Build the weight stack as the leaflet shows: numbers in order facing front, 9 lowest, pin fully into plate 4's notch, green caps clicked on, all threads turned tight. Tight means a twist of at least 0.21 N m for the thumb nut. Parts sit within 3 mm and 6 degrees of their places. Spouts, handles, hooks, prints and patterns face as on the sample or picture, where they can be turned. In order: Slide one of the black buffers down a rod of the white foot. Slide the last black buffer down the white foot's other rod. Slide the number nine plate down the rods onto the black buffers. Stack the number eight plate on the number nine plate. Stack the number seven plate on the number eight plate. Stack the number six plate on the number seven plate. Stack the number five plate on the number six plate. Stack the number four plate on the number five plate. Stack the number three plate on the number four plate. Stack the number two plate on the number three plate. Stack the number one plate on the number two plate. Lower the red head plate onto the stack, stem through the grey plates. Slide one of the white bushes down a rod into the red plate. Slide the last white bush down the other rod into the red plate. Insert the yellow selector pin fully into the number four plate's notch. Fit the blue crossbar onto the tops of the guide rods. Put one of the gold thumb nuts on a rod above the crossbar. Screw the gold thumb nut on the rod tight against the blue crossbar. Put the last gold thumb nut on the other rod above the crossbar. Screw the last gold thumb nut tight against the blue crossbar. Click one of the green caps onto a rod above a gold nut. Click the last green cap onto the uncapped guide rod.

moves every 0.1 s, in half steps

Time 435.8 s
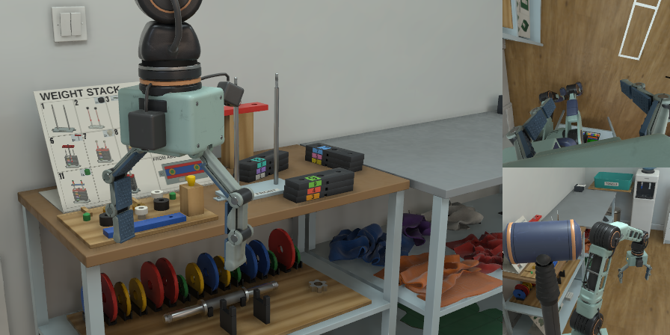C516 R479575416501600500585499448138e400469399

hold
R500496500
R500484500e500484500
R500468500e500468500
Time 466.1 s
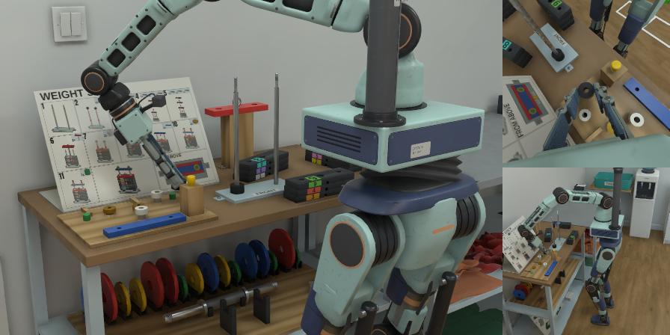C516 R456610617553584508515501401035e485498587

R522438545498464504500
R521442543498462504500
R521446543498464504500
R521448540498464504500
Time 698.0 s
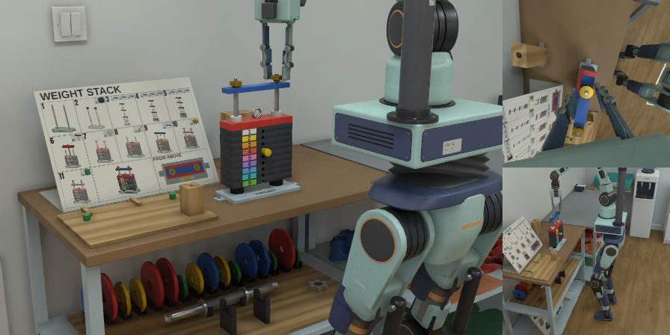C516 R517556653500600501590501456038e573440601

R499500499500396500500
R500500500500396500500
R500500500500396500500
R501500501500396500500
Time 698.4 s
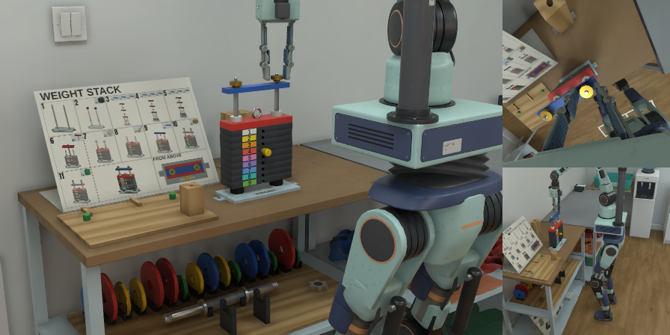C516 R517556653499600501594501533038e575441603

R503500500500396500500e516504518
R500500500500394500500
R500500500500396500500
R500500500500394500500
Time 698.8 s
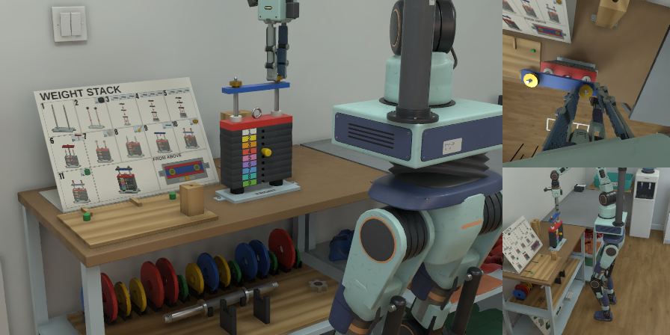C516 R517556653499600500542500591038e578442606

R500500500500396500500
R500500500500396500500e519510523
R500502500500394500500
R501500501500396500500
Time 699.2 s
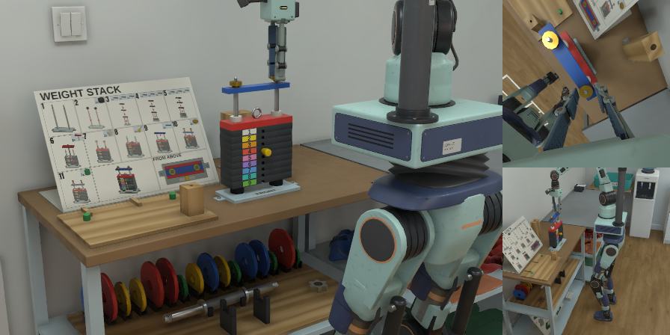C516 R517556653500600500465500593038e582443611

R500500500500396500500
R500500500500396500500e527516532
R500500500500396500500
R501500501500396500500
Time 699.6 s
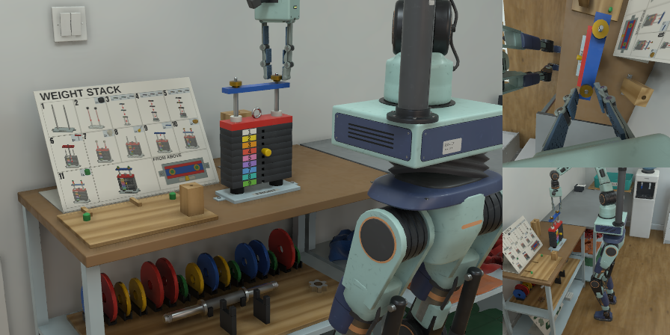C516 R517556653500600500409500541038e588447617

R500502500500394500500
R499502499500394500500
R500500500500394500500
R500500500500398500500e532536544
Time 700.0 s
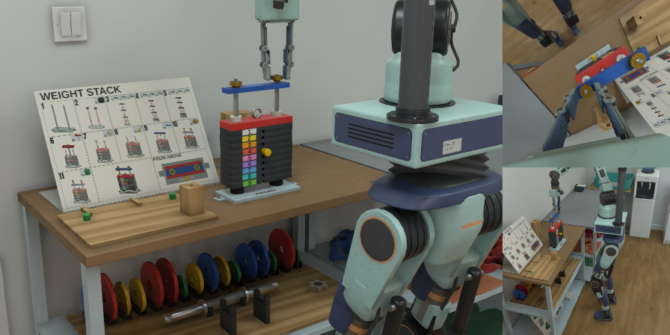C516 R517556653500600501407501463038e594452625

R500500500500404500500
R500502500500440500500
R500500500500478500500
hold
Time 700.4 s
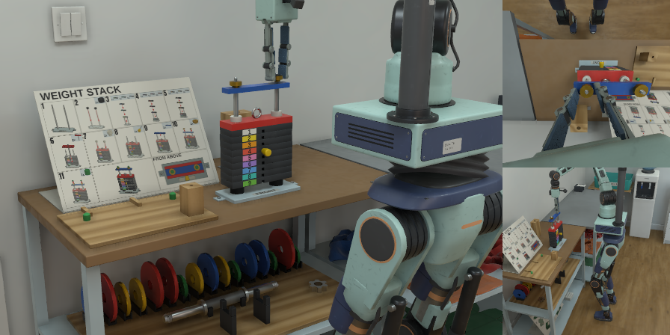C516 R517556653500600501434501425038e598457631

hold
R500502500499516501462
R500502500500536500500
R500500500500566500500
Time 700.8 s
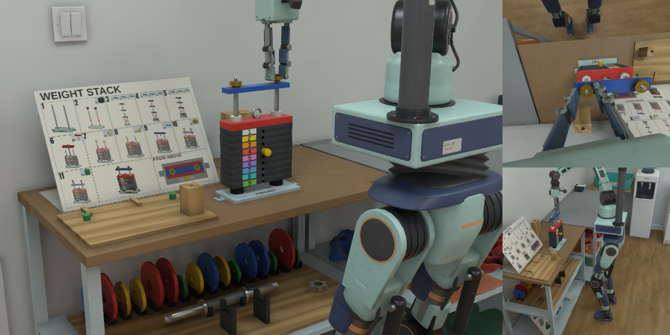C516 R517556653500600500424500434031e597456629

R500498500500592500500
R501498501500602500500
R501500501500604500500
R500498500501604499500
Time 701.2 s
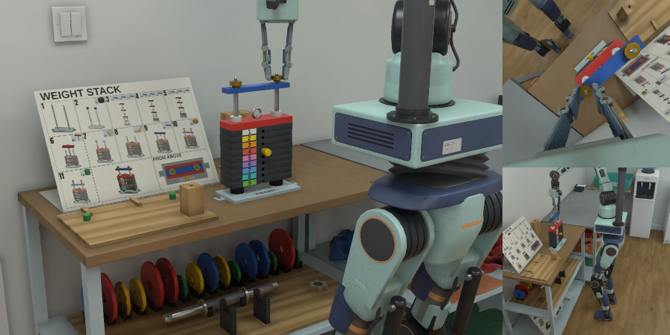C516 R517556653499600500400499502029e591449621

R500498500500606497500
R500498500500606500500
R501498501500604500500e477484472
R500498500500604497500
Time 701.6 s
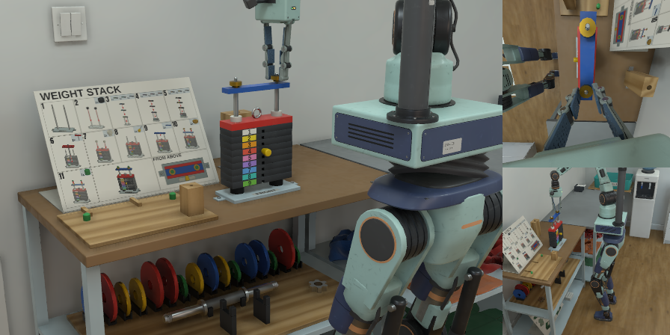C516 R517556653499600500431500572029e585445614

R500498500500606497500
R500498500500604500500
R500498500500604500500
R500498500500604500500
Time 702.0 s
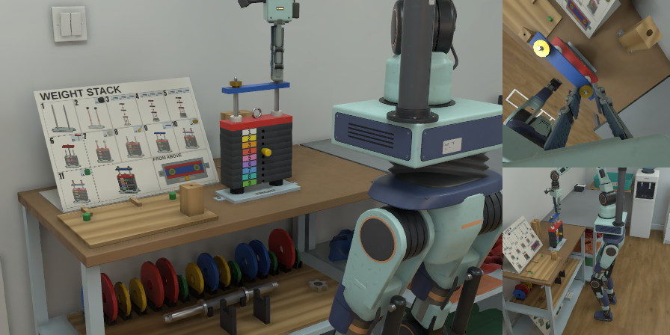C516 R517556653499600500503500600029e579442608

R500498500500606500500
R500498500500606500500e489498488
R500498500500604500500
R500498500500602500500
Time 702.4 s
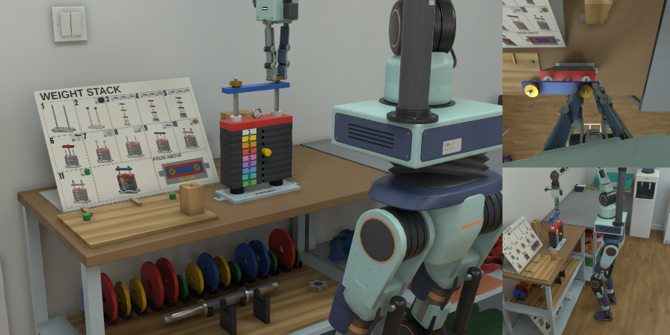C516 R517556653499600501574500568029e576441605

R500498500500604500500
R500498500500606500500
R500498500500606500500
R500498500500604500500
